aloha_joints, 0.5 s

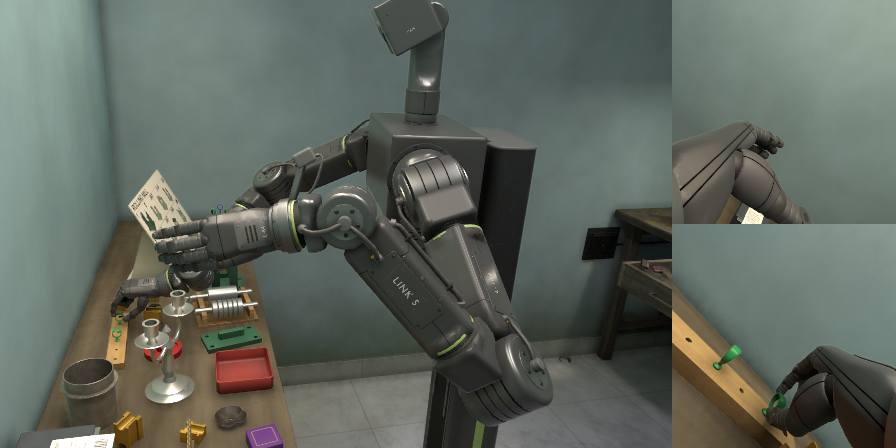R joints 63 25 -107 62 -24 -39 116, 684 -146 42, 54 -3 -84, 83 17 53, 8, tips 13 24 104, 13 53 106, 6 36 57, -8 34 51, -17 34 46. L joints -19 50 54 138 71 -61 86, 421 361 443, 63 -71 -31, -75 -67 1, 81, tips 13 10 103, 18 -89 104, 3 -90 105, -11 -90 102, -24 -88 86. Torso joints 799. Base. Camera 311 1029 689, -10 -94 -33, -100 9 5
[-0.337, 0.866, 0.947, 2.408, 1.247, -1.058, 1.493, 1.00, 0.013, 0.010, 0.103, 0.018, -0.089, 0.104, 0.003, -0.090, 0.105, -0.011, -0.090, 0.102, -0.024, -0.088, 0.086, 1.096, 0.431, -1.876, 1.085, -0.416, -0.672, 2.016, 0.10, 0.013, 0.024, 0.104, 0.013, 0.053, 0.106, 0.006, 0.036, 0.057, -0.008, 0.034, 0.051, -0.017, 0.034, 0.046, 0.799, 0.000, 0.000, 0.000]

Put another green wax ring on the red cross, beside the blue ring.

[-0.337, 0.865, 0.949, 2.410, 1.247, -1.059, 1.493, 1.00, 0.013, 0.010, 0.103, 0.018, -0.089, 0.104, 0.003, -0.089, 0.105, -0.011, -0.090, 0.102, -0.024, -0.088, 0.086, 1.188, 0.548, -1.901, 1.317, -0.326, -0.756, 1.952, 0.00, 0.013, 0.029, 0.103, 0.014, 0.048, 0.104, 0.006, 0.036, 0.057, -0.009, 0.035, 0.050, -0.017, 0.034, 0.045, 0.799, 0.000, 0.000, 0.000]
